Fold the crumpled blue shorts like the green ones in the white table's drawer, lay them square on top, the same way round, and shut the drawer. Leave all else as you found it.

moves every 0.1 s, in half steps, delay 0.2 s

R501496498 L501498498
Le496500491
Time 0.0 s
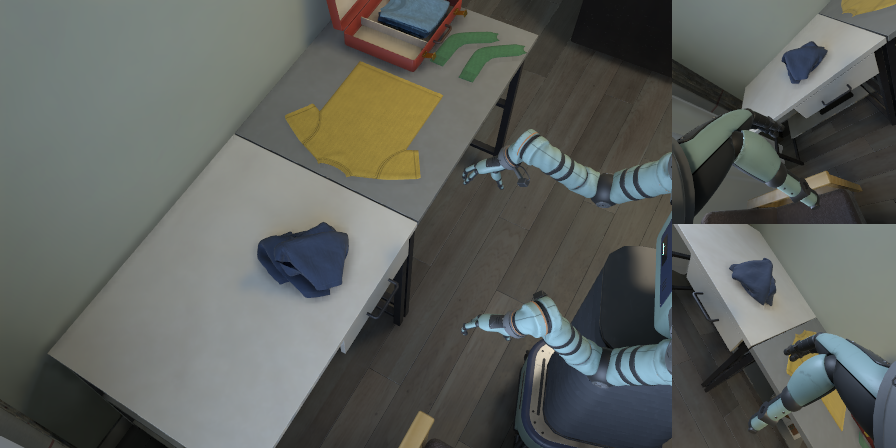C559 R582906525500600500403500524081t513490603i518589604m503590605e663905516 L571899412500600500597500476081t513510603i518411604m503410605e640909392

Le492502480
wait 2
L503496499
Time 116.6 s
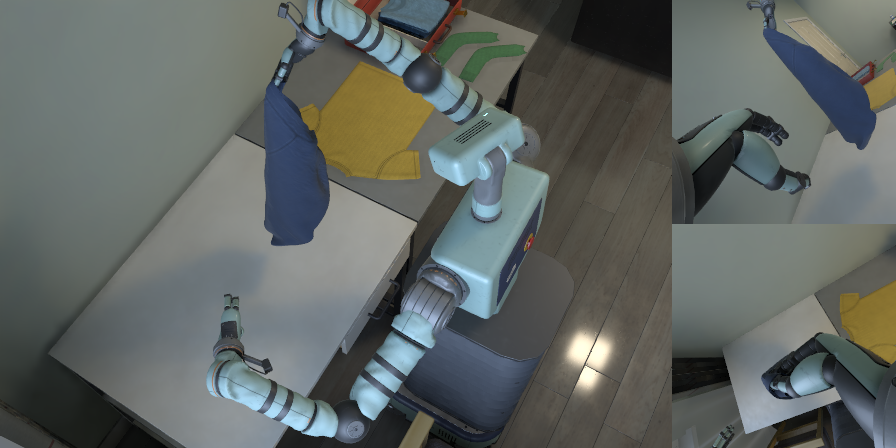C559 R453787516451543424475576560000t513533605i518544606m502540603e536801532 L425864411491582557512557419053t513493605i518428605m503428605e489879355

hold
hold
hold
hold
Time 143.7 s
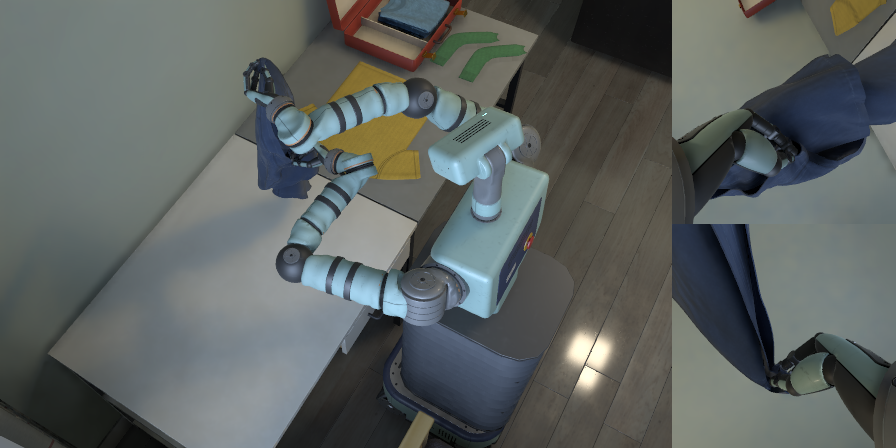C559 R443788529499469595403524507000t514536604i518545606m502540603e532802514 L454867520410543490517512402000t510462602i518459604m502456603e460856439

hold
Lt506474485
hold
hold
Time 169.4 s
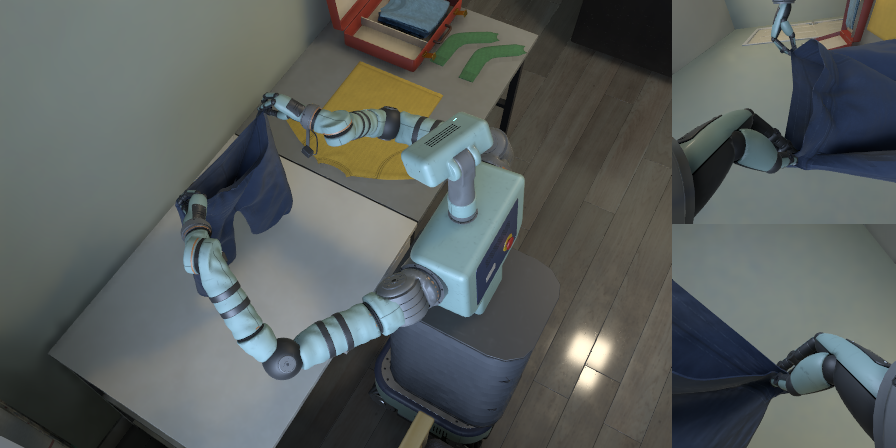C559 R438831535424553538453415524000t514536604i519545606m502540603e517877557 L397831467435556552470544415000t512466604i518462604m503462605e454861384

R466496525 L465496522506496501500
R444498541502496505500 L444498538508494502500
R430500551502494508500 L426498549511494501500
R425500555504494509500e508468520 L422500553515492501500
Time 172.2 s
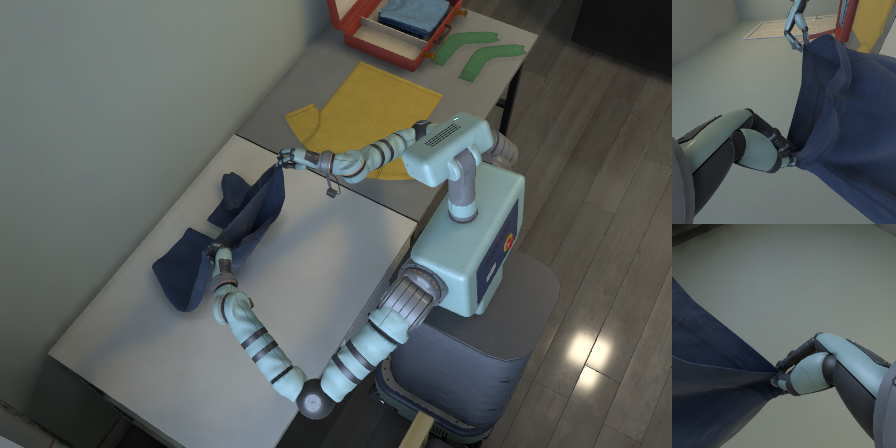C559 R445891531419556516445417510000t514536604i519545606m502540603e547912569 L404891462438556555475552418000t512465604i518461604m503461606e474897368

R564564466500484487500e548518512 L564564466488510496500
R563566468501480485500e550510517 L564564466490510497500
R564566466502478483500e548504521 L562564465490510497500
R562566465502476483500e545498522 L563564463490510497500
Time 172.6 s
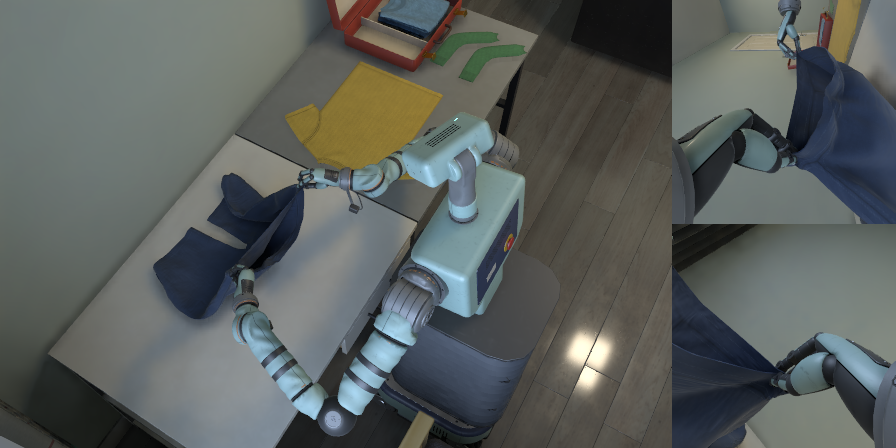C559 R459906523423564509437423505000t514536604i519545606m502540603e558917571 L417906454442562554470546416000t512465604i518461604m503461606e486902361

R562566465502476483500e544496519 L564564464490510497500
R564564464502476483500e542494518 L564562464489510499500
R564564464502476483500e538494518 L564562464489512499500
R564564466502476483500e534492516 L564562464490512497500
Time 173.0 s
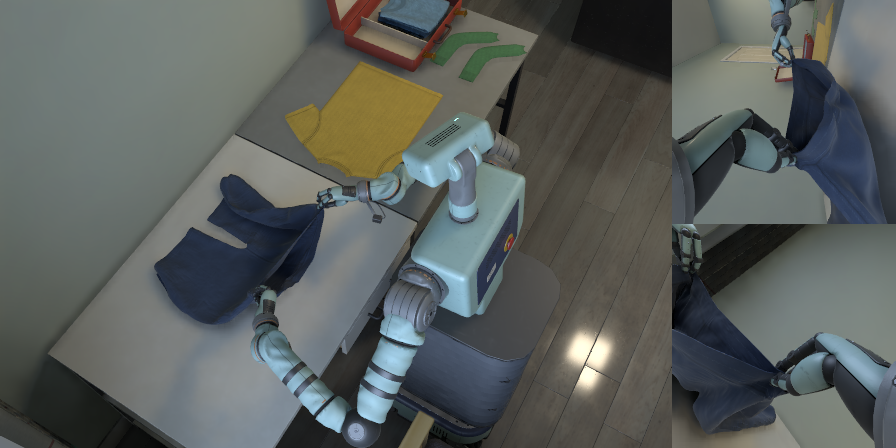C559 R472920515431572498428431493000t514536604i519545606m502540603e568917574 L430920446447566553465540415000t512465604i518461604m503461606e500906356

R564564464502474483500e530490516 L564562464490510497500
R565562462502474483500e526490514 L567560463490510497500
R567560463502474483500e520490513 L567558463490512497500
R567556463501474480500e513486514 L567554463488512496500
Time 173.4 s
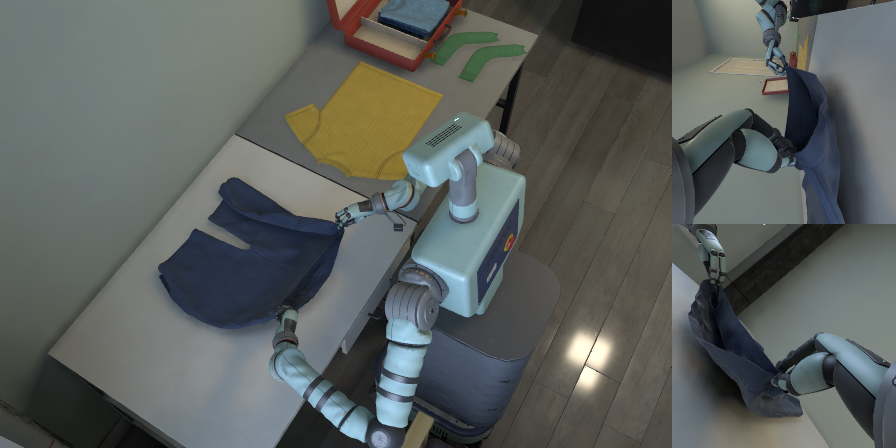C559 R485934507440579488424439478000t514536604i519545606m502540603e575916577 L444934438451570552459534416000t512465604i518461604m503461606e514908353

R562552465501474480500e504484514 L564550466488512498500
R551540473501478485500e499486511 L551538473490510497500
R537528481501484489500 L537524481495506497500
R521514491501490494500 L521510491496504498500
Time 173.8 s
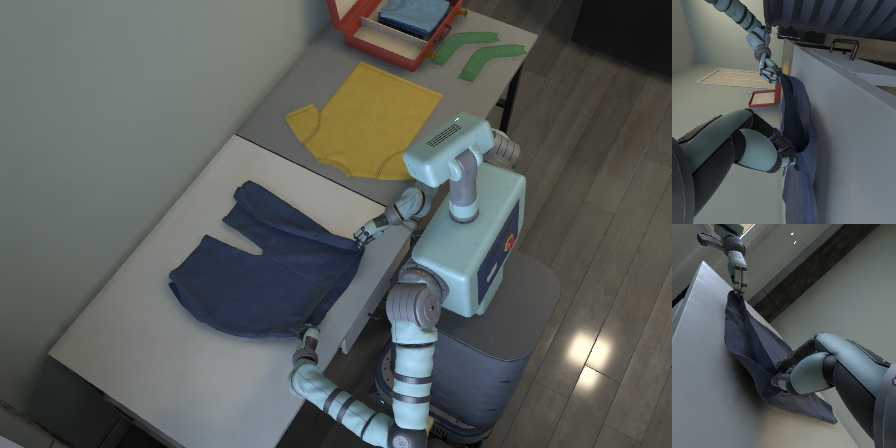C559 R498946499453586480422449463000t514537604i519545606m502540603e577914579 L457946429457575550452528417000t511465604i518461604m503461606e524907351

hold
R504498500 L503498499
hold
hold
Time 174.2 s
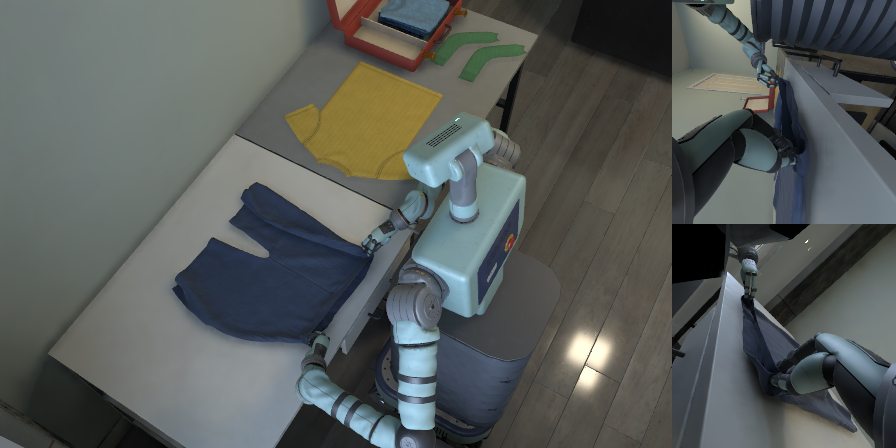C559 R502949497458588478423452458000t514537604i519545606m502540603e577914579 L461949428459576550451527417000t512465604i518461604m503461606e526906351

R508498498502494496500 L505496498495500504500
R512500495503488495500 L509498496490500506500
R515500492503480495500 L514502491484500509500
R518502492504474493500 L516506491480500512500
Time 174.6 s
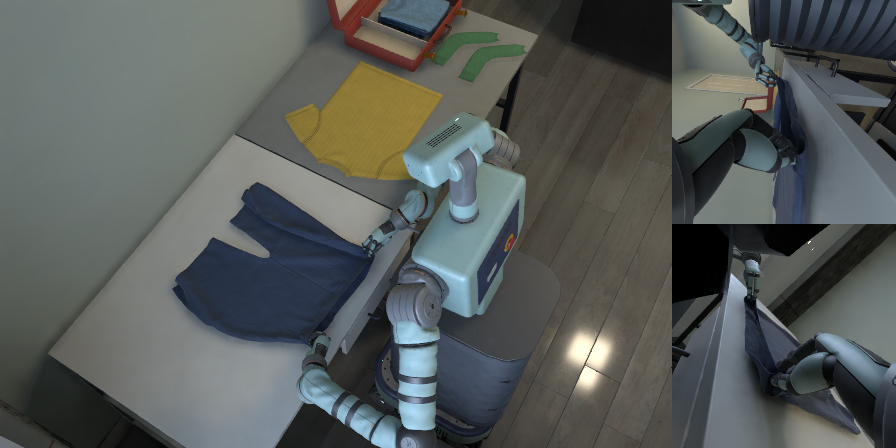C559 R503950496461589477424454454000t514537604i519545606m502540603e575912580 L461949427457577547450523416000t512465604i518461604m503461606e526905350

R518506492504478493500 L517510493481500510500
R514508494504484493500 L515514492485500508500
R511506497502490496500 L510512494
R508504498 L506510497
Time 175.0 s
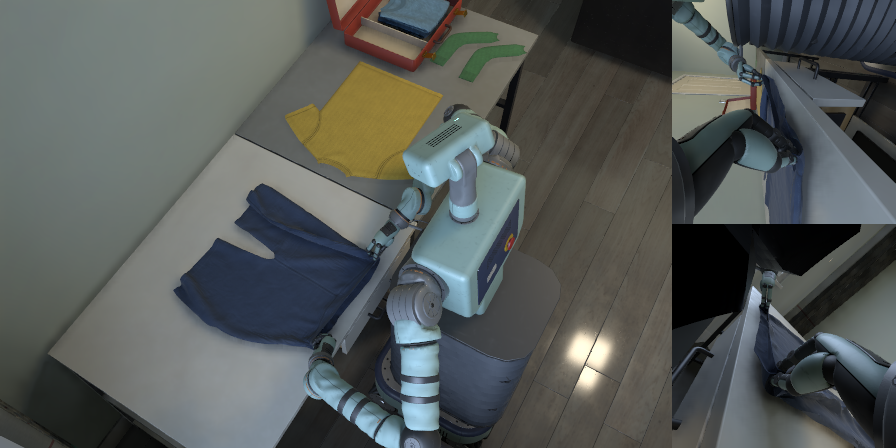C559 R507951494469591474430459442000t514537604i519545606m502540603e569905584 L464952425451580536449508414000t512465604i518461604m503461606e529902349

L505504498
hold
hold
L501498498
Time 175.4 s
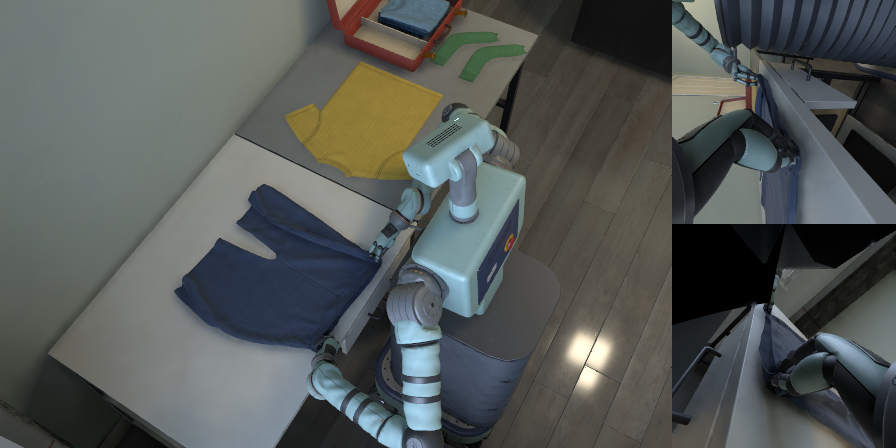C559 R507952493470592474430460441000t514537604i519545606m502540603e569905584 L465953425451580536449507414000t512465604i518461604m503461606e530903349

Lt505469482i497520488
L499498497t504478489i498513493m501506495
L497500494498502499500t502496497i500497499m500493499
L494500490t501510500i500491500m500485501
L492500489t501499500i500494501m500497500
L492500489t502505501i500491501m500496499
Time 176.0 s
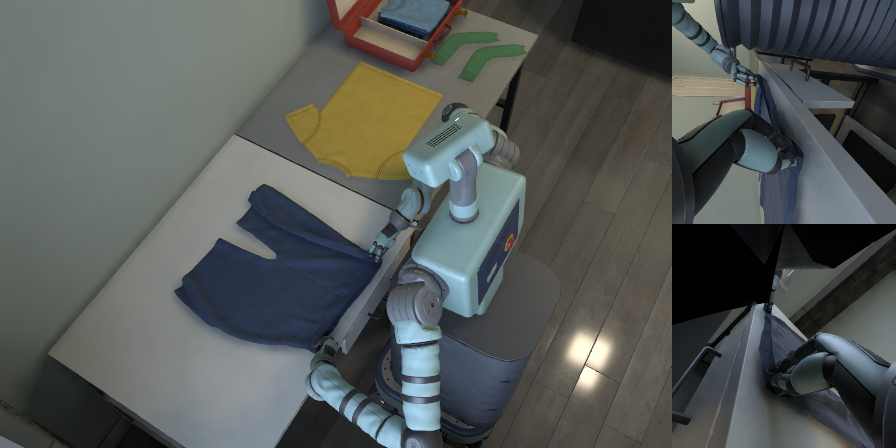C559 R507952493470592474430460441000t514537604i519545606m502541603e569905584 L464954423452580536448507415001t511468604i518457604m503452606e529902349

L493498487t501507500i500490500m500494498
L493496487i500491500m500491498
L493496487i500493500m501493499
L493498487t500502500i500498500
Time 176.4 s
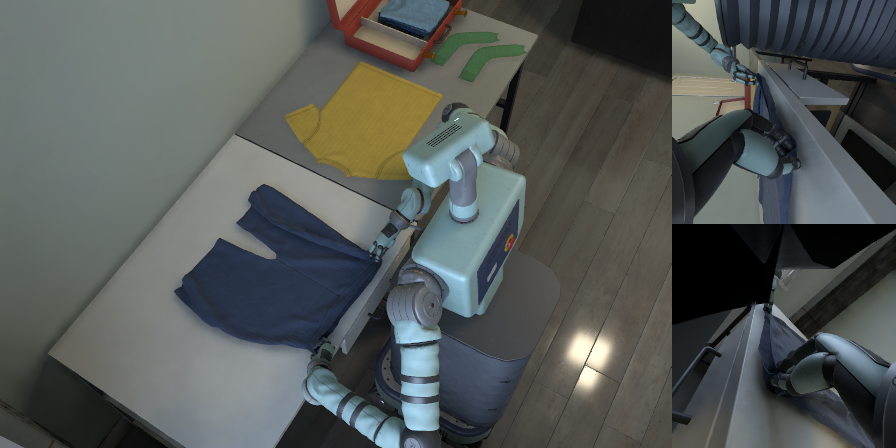C559 R507952494470592474430460441000t514537604i519545606m502541603e569905584 L462954421452580536448507415017t513475604i518446605m503445604e528902348

L495498488i500501500
L496496491
L498496492i500502500m499502501
Li500502500
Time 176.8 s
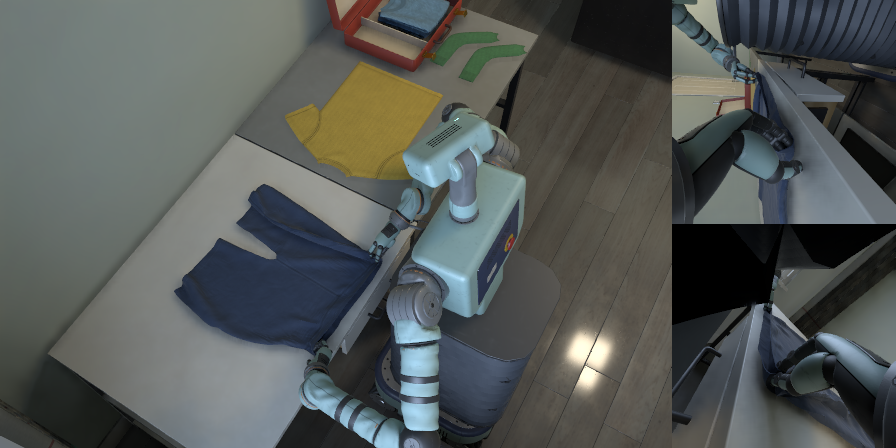C559 R507952493470591474430460441000t514537604i519545606m502541603e569905584 L461954418452580536448507415022t513477604i518443605m504441604e528901348

L501498498m499504501
Li500502500m500504500
Lm500505499
R502500501t504530482
Rt502520489i497483492m502498498 L504496502m500504499
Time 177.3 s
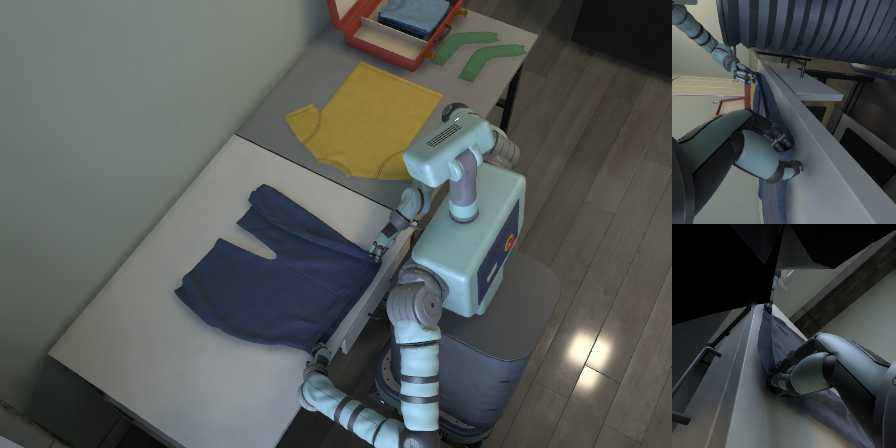C559 R507952493469591474430460441000t514537604i519545606m502541603e569905584 L460954418452580536448507415021t513477604i518445606m503442606e528901348

Rt500500498i499502499m501508501 L505494503m500504499
Rt499485501i499509499m501517502 Lm500504499
Rt499482501i499513499m501517502
R503496499t499483501i498513498m501514501
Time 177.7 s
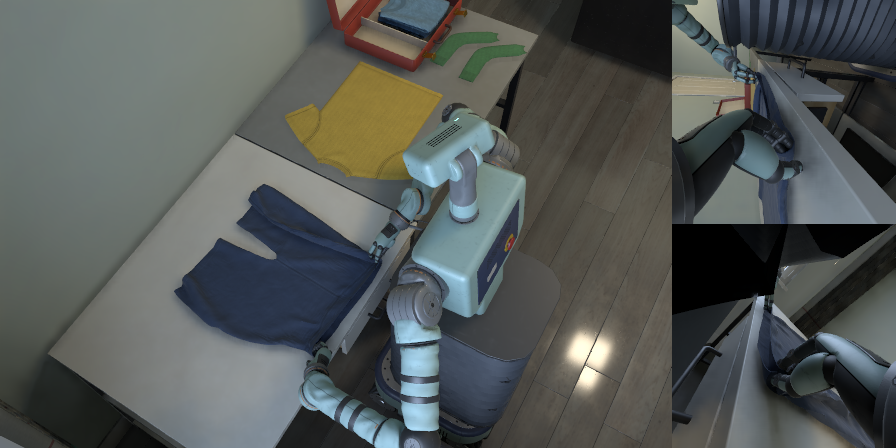C559 R507952494470592474430460441003t514533603i519549606m503548604e569905584 L461954418452580536448507415019t513477604i518445605m503445605e528901348

Rt499493500i498510498m501509500
Ri499506499m501506500 Li500499500
Rt500501500 Lm500500499
R500498500i500501500m500501500 Lm500499500
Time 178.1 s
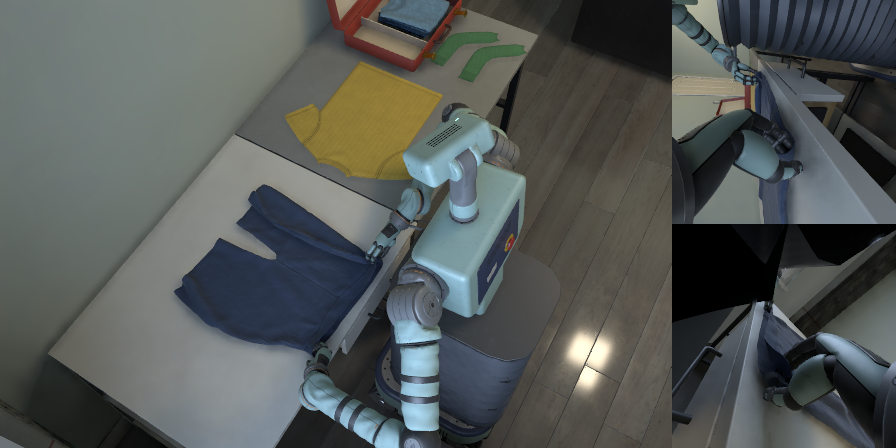C559 R507952493470592474430460441031t512519604i517563604m504563605e569905584 L461954418452580536448507415018t513477604i518445605m503447605e528901348

R498498499i500499501m500499501
Ri500498501m500498501
Ri500497501m500497501
Ri500496500 Lm500499500
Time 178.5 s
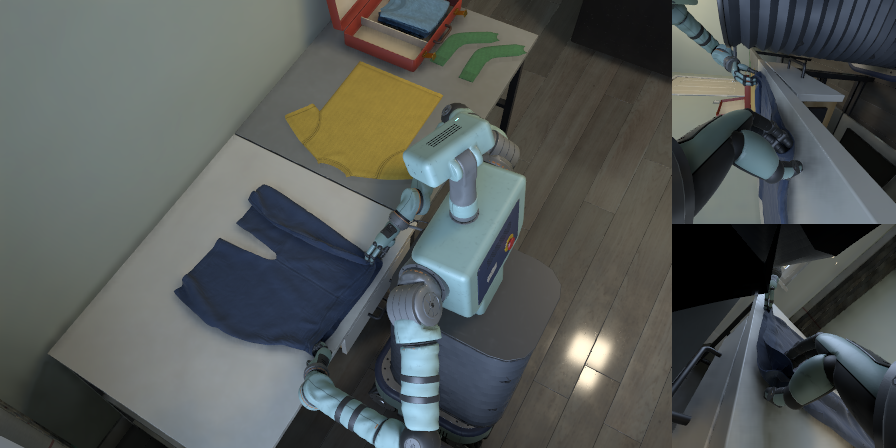C559 R507952493470592474430460441030t513520604i517563605m504562606e568905583 L461954418452580536448507415019t513477604i518445605m503445605e528901348

Rm500498500
Ri500497500m500498500
hold
R504490505m499499500 L508490498
R512480511 L518480492
R517466518501502498500t500496500i500504500m499505499 L521464491501496498500t500506500i500494500m500494500
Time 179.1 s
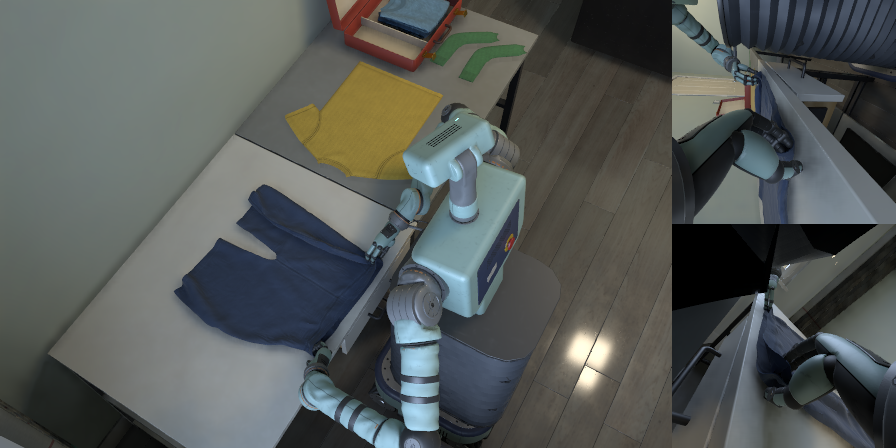C559 R507952494470592474430460441026t513520604i517558605m504559606e568905584 L461953418452580536448507415020t513477604i518445605m503444605e528900348

R520452526501504498500i500505500m500506499 L514450494504490493500t500508500i500492500m500492500
R513446534503506499500i500505500e510444528 L503444499507486488500
R502446539504508497500m501503500e504438527 L488444505509482482500m500497500
R491452538503510495500 L477448508512480482500
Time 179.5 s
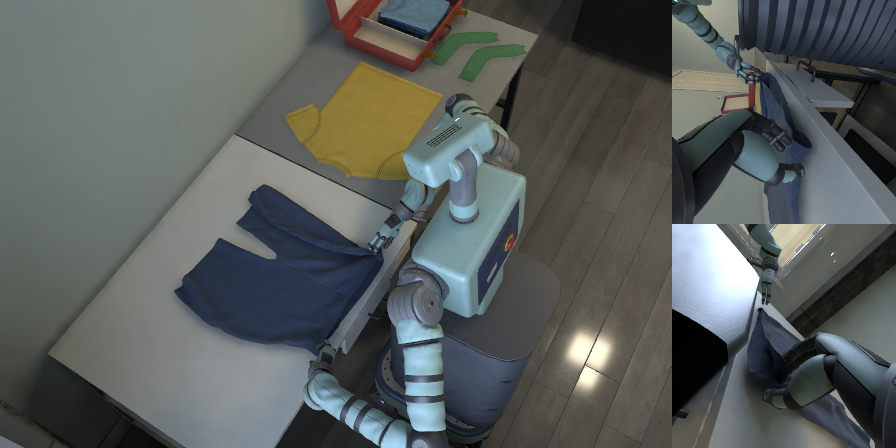C559 R510943499470592476428461442035t512516604i518564606m503564605e571896589 L464944416454582534454511412033t513483604i518438605m503437605e531894345

R484462534503510495500e506462514 L475456509511480483500
R480466533504508497500t500496500i501503499m500504500e534512500 L474462511510480485500t500503500i500497500m500497500
R478470529504508497500t500495500i501504499m500506500e529522497 L471466512508478484500t500505500i500496500m500496500
R472474526502508496500i500504499e496496503 L468468513507474483500t500504500
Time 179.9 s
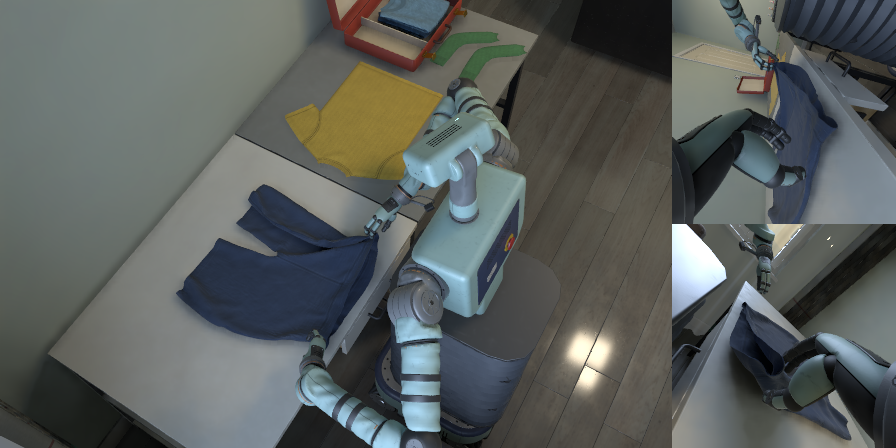C559 R507934507472594480423465446038t512515604i518566605m504566605e574890592 L458934418460585534471524407036t513485604i518436605m503436605e526890343

R464476524502508496500i500502500e478476507 L465472515506472485500m500498500
R463478523502506496500m500500501 L462476516505472487500
R460478524502506496500i500499501m500498501 L460476515503472486500
R459480526502506496500m500497500 L458476516503472486500
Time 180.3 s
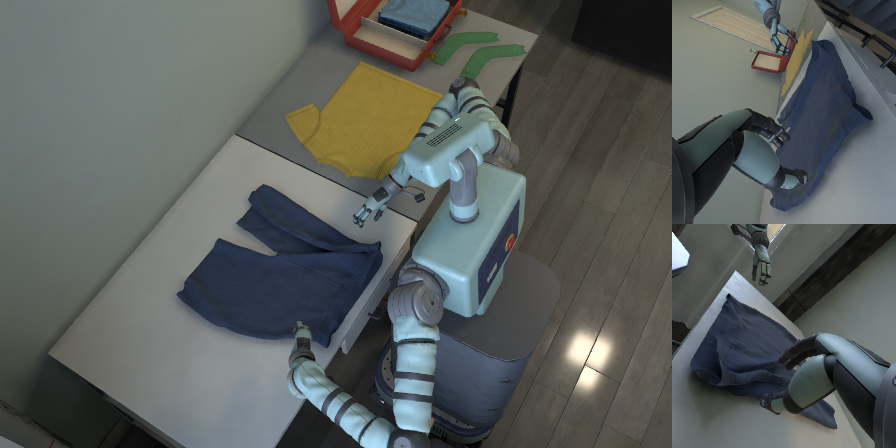C559 R499929513474595483419469450046t512511604i518570605m503571605e571886593 L450929422464588530494530405043t513489604i518433605m503433605e518884342

R456482527504506497500i499498500 L454476519505472487500
R453482529504506497500 L450476521505472487500e434442508
R451484533502506496500i500499500 L448478522504470488500
R448486534502506496500 L445482523502470488500
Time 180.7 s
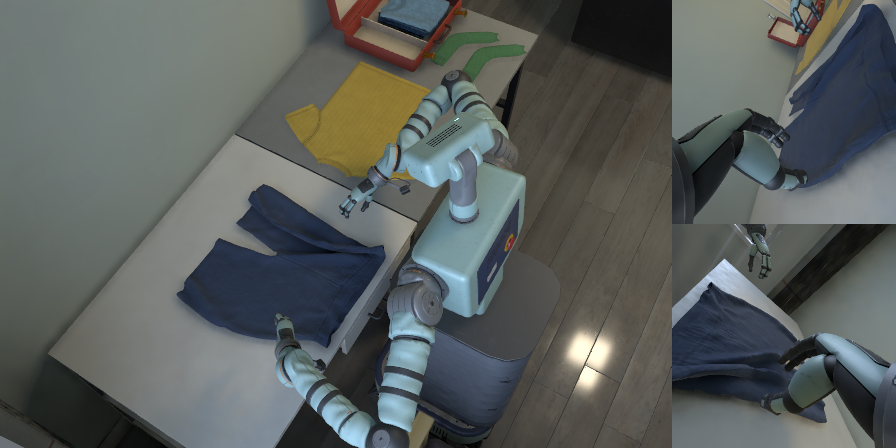C559 R489926519476596486416472453044t512511604i518568605m504568605e565879593 L439924426469592526518532407043t513489604i518433605m503433605e506874343

R445486534502506496500 L442482524503472486500
R448486534502506496500 L441484521502472488500
R460490524503504499500 L455488517502480492500
R472492519502504501500 L469492515503488495500
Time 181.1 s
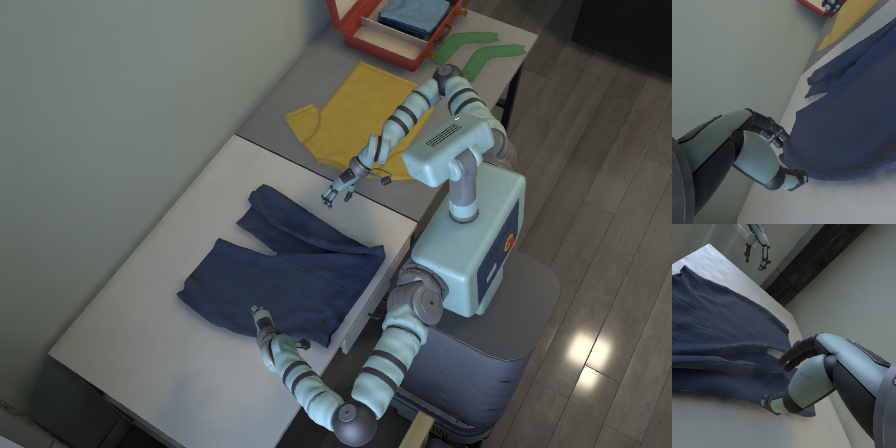C559 R478924526478597488414475456044t512511604i518568605m504568605e560875592 L428922430473594521538531413043t513489604i518433605m503432605e493860348

R478492516 L475492509503488495500
R481494515501502498500 L479496509501488494500e472480526
R479496514501502498500e482486495 L477494508500488496500e475488521
R476494515e483486493 L470490505499486497500e475474530
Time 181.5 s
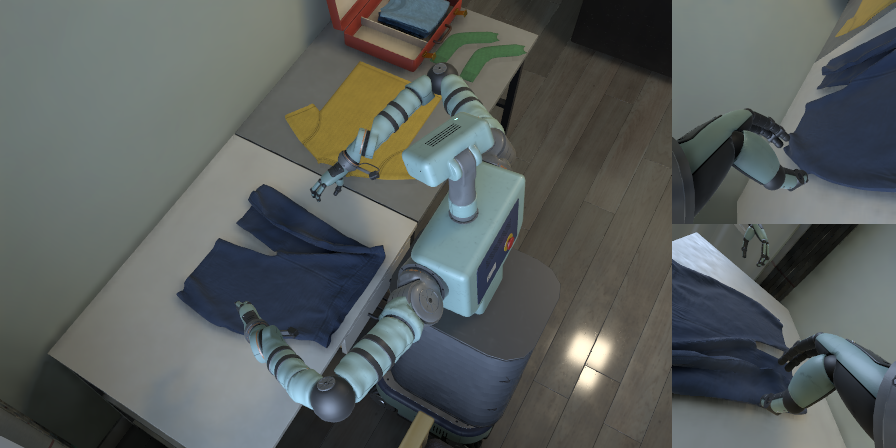C559 R471923530479597490412477458044t512511604i518568605m504568605e556871591 L420921433478595521550530419043t513489604i518433605m503432605e481846358

R478494516503502499500 L471492507499486497500e472464540
R481496515501504498500 L478494511499488497500e469466545
R479498514 L480496512499488497500e461428586
R478496516500502500500 L477494513501488498500e464426594
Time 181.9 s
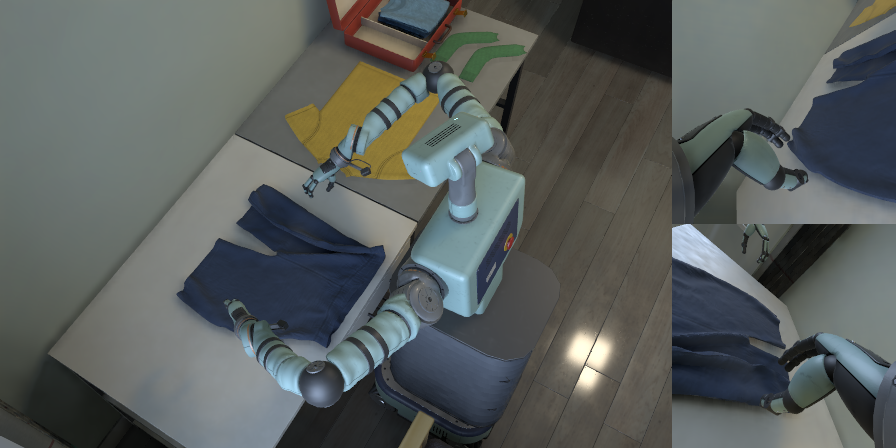C559 R465922534480598491411478459044t512511604i518568605m504568605e552868590 L414920435480596520557528423043t513489604i518433605m503432605e476841365

R476496519503502499500 L468490510499486497500e476470558
R473496517503502499500 L471496512500488496500
R481494510 L481496506500492496500
R494496503500502500500 L495496502
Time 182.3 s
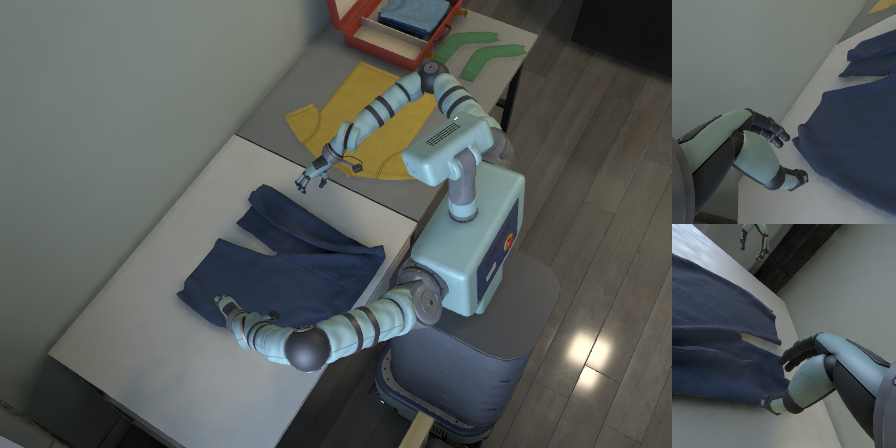C559 R459922538481598492411479460044t512511604i518568605m504568605e549867589 L407920438481596518565526429043t513489604i518433605m503432605e470832379

R502496501
hold
hold
hold
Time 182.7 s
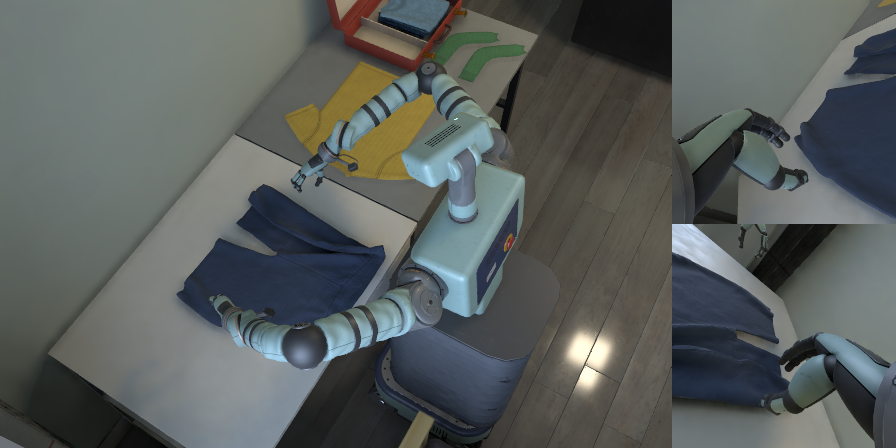C559 R458922538481598492410480461044t512511604i518568605m504568605e548867588 L406920438482597518566525430043t513489604i518433605m503432605e469832380

hold
hold
R503506499e497516501 L502506501e494502515
R502524501e497544505 L502522501e489510526
R501542503498500499500e497570510 L504538502e488526523
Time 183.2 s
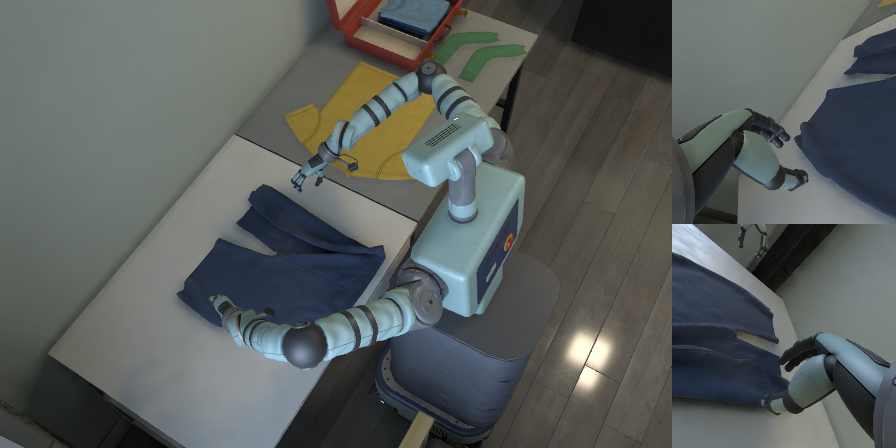C559 R458923538481598492410479461044t512511604i518568605m504568605e548868588 L406920438482597518566526430043t513489604i518433605m503432605e469832381

R501550503e496580512 L501548503e487536520
R502552501e496580512 L501552503e484542517
R503544499e494572511 L503544499e488540510
R505534498e494566511 L505534498e494536503
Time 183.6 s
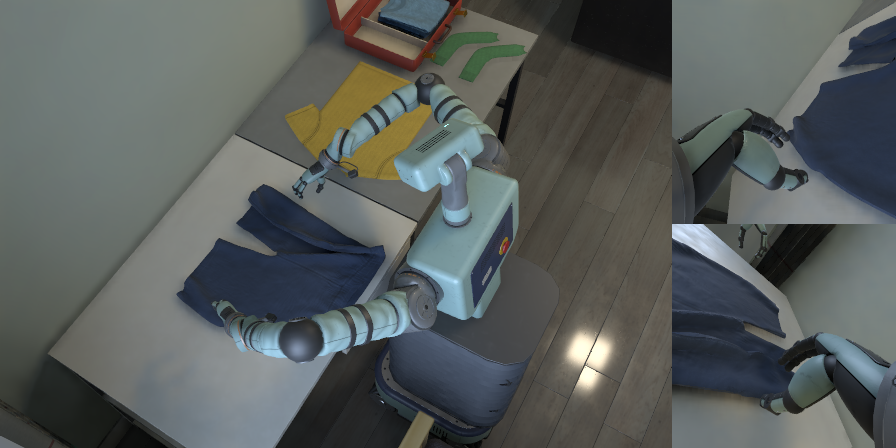C559 R458935538482598491410480461044t512511604i518568605m504568605e548885591 L405932439482597518566525429043t513489604i518433605m503432605e466839385

R505520498502500501500e493558512 L505522498e502532496
R504504497e495538509 L505504498e506518494
R503494499e499516502 L504492500e504506497
Le499498502
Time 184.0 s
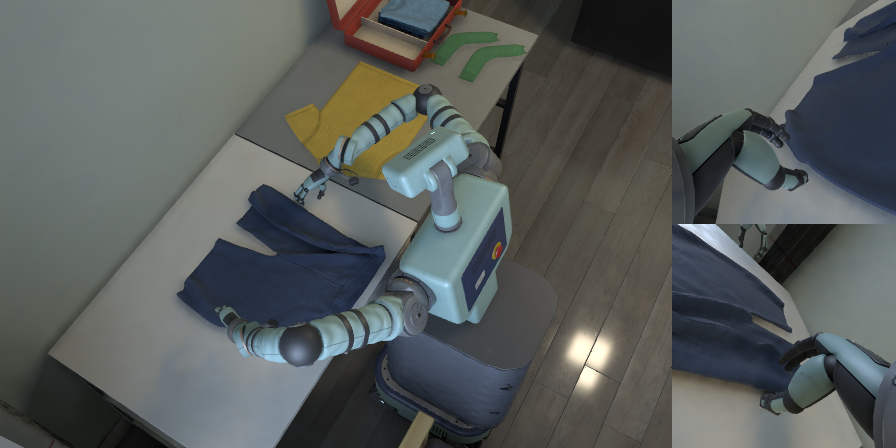C559 R458940538482598492410480461044t512511604i518568605m504568605e547897594 L406938438482597518566525430043t513489604i518433605m503432605e466846385

hold
hold
R491500500505496503500t500501500i500499500m500499500
R479500498511494506500t501504500i500497500
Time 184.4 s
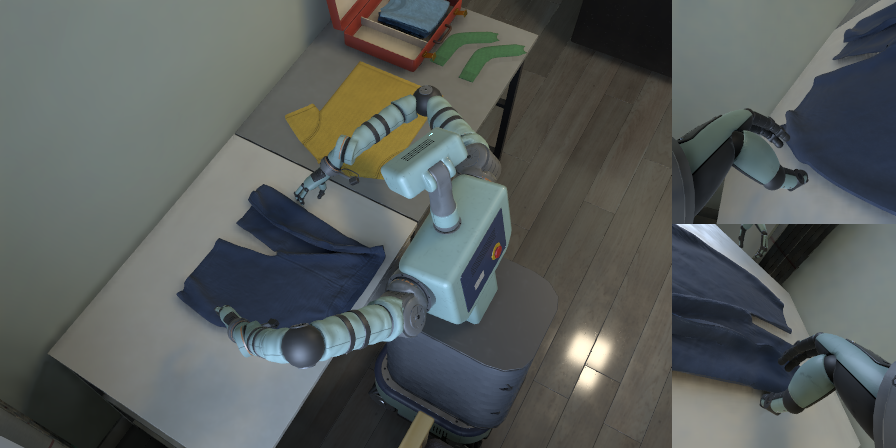C559 R458939538481598492410480461044t512511604i518568605m504568605e547897593 L406937438482597518566525430043t513489604i518433605m503432605e467845385

R468498496517490511500t500501500i500499500m500499500 L503498499
R460496494522488514500
R457498495524488515500t500499500
R458500498525486513500
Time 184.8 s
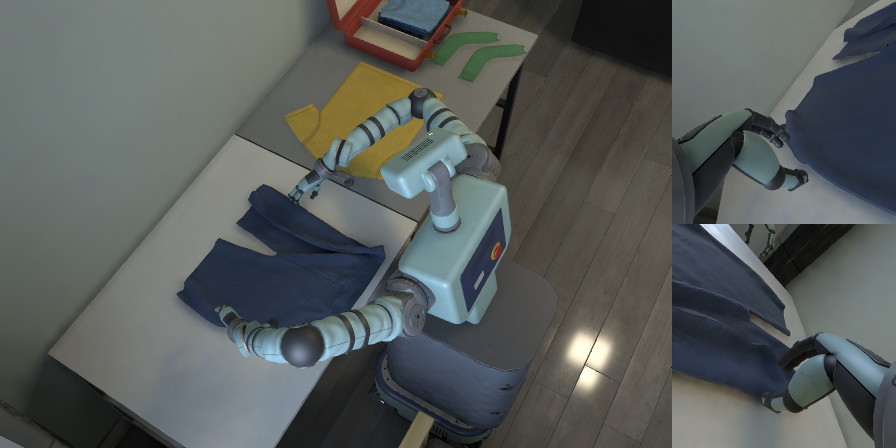C559 R451940538475597502415479452041t513513604i518566605m504567605e541897591 L406937438482597518566525430043t513489604i518433605m503432605e467845385

R458498498525486513500
R460498499522488514500
R462498500524488515500
R462498498524486515500
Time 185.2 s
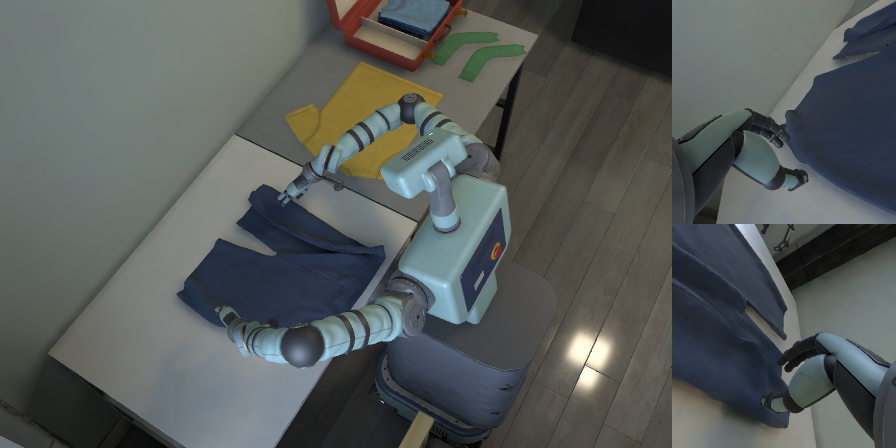C559 R441940538465592516422481440041t513512604i518566605m504567605e534898586 L406937438482597518566525430043t513489604i518433605m503432605e467845385

R462500498524486515500
R463500501522488514500
R463504501516492508500
R462512500511494506500
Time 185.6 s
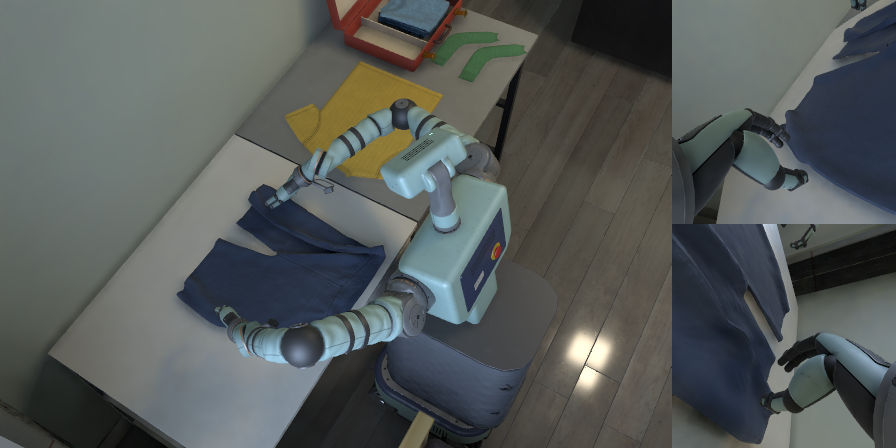C559 R431940538453584528431485429041t513512604i518566605m504567605e529898582 L406937438482597518566525430043t513489604i518433605m503432605e467845385

R463522501
R469530504
R477536506
R485538508
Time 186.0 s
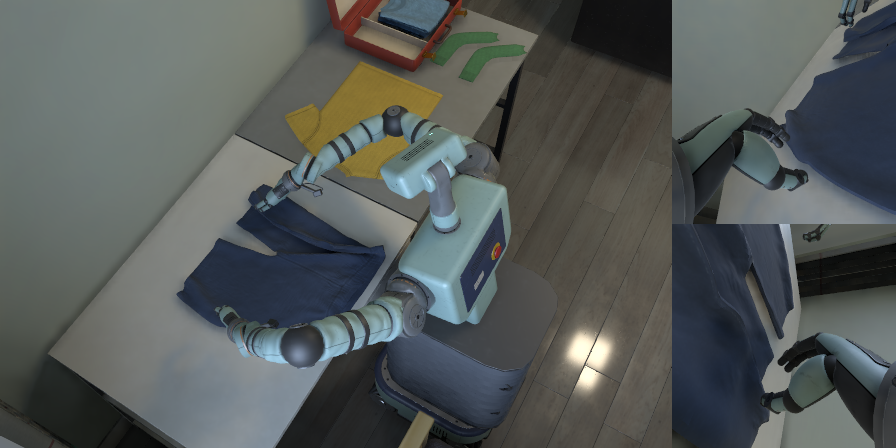C559 R422945538450581530433487427041t513512604i518566605m504567605e523900576 L406937438482597518566525430043t513489604i518433605m503432605e467845385

R492532507
R495524504
R500512500
hold
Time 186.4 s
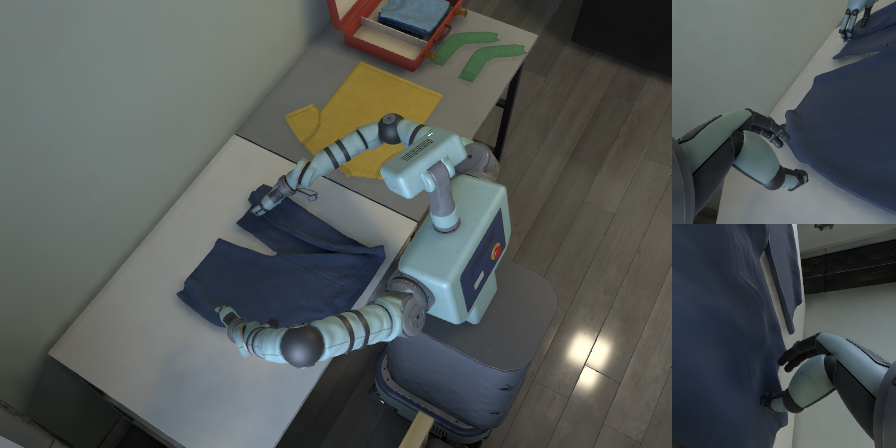C559 R419953540450581530433486427041t513512604i518566605m504567605e521904573 L406937438482597518566525430043t513489604i518433605m503432605e467845385

hold
hold
Rt500505500i500495500m500495500
hold
Rt500501500i500498500m500498500
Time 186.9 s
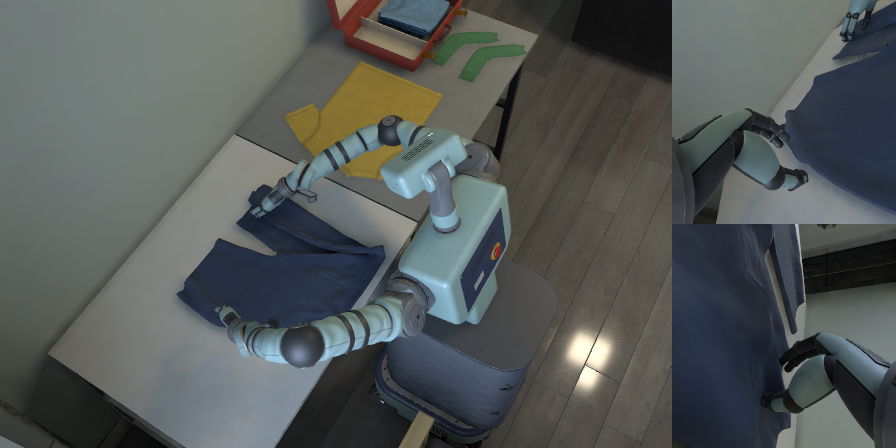C559 R419954540450581530433486427041t512512604i518566605m504566605e521904573 L406937438482597518566525430043t513489604i518433605m503432605e467845385

Rt501508499i500495499m500498500
Rt501502500i500499500
Rt501505499i500496499
Rt501514497i499490498m500494499
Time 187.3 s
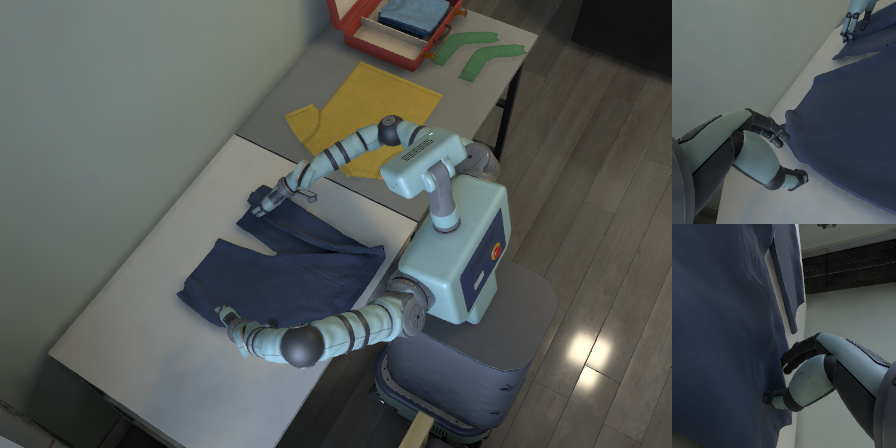C559 R419954540450581530433486427030t512519604i518560605m504562605e521904573 L406937438482597518566525430043t513489604i518433605m503432605e467845385

Rt503525492i499483495m500490497
Rt503529488i499481493m500488496
Rt502519491i500486495m500491497
Rt502516493i500488496m500494499
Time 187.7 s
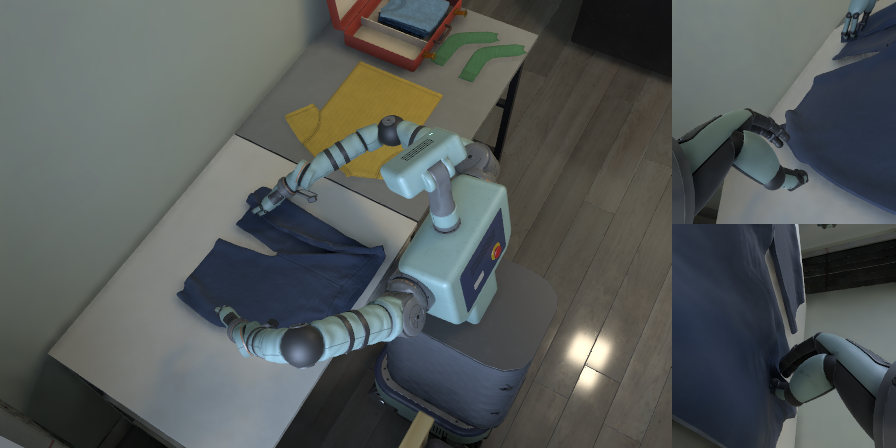C559 R419954540450581530433486427001t514536600i517548602m504552602e521904573 L406937438482597518566525430043t513489604i518433605m503432605e467845385

Rt502516492i500486495m500495499
Rt502518491i499485494m500494499
Rt502520490i499483493m500493498
hold
Rt503521489i501482492m501493498
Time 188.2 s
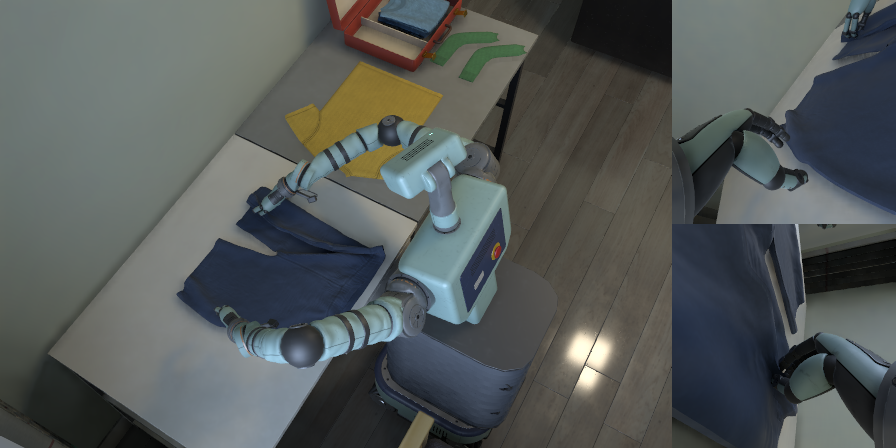C559 R419954540450581530433486427000t514536601i516548603m503548603e521904573 L406937438482597518566525430043t513489604i518433605m503432605e467845385

Rt504522489i503481492
Rt503522488m501493497
Rt502523488i499481491m500492497
Rt503524487i500480490
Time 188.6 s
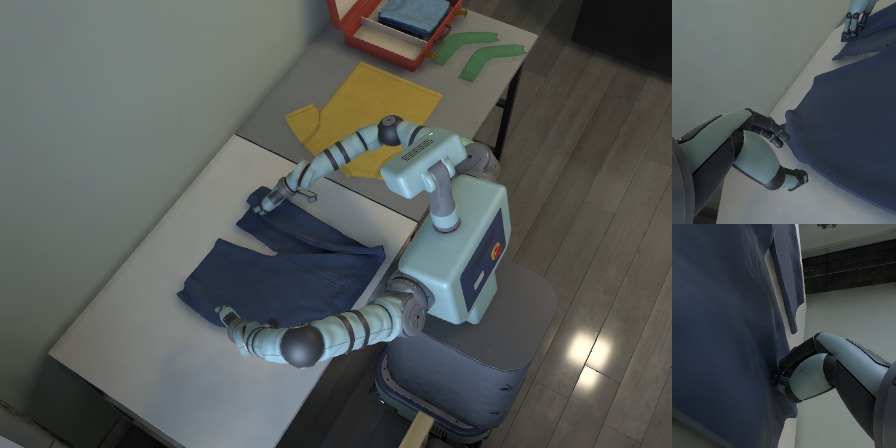C559 R419954540450581530433486427000t514535602i516547604m504547603e521904573 L406937438482597518566525430043t513489604i518433605m503432605e467845385

R504492502
R505484503t502525487m500491496
R508472506
R510462510t502525486i497479490
